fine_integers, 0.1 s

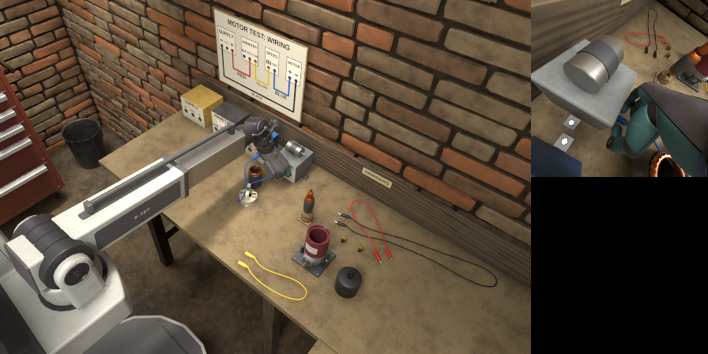R 805 4 882, 17 27 -95, 7 -96 -26, 8, tips 16 27 105, 18 67 106, 7 33 79, -8 29 71, -18 31 63. Base. Camera 23 -653 1957, 50 46 -74, 69 -73 1
80463,446,88184,-28630,-646,-2530,800,1649,2731,10488,1750,6730,10554,657,3331,7905,-825,2949,7076,-1788,3099,6310,0,0,0

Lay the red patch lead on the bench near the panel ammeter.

80450,483,88237,-28629,-648,-2541,650,1724,2869,10428,1716,6731,10551,653,3414,8083,-873,3145,7563,-1735,3090,6826,-1,1,0
